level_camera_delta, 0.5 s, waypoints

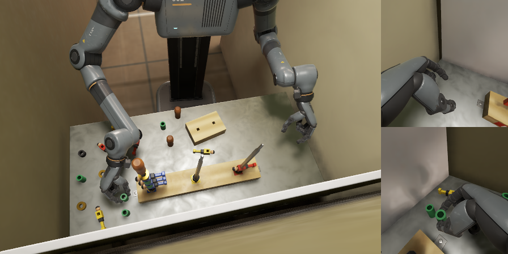R -211 890 115, 42 77 -47, -84 13 -53, 8, tips 15 28 123, 25 60 125, 6 44 69, -13 40 61. L 421 798 334, -39 82 -42, -83 -12 54, 32, tips 17 -13 123, 27 -80 125, 6 -44 75, -13 -40 66. Camera 949, 4 91 41, 100 -4 0

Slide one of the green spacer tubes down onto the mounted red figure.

R551426573509488509492t504516496i499485494m500500495r500502496 L500500500500500500499t500500500i500500500m500500500r500500499
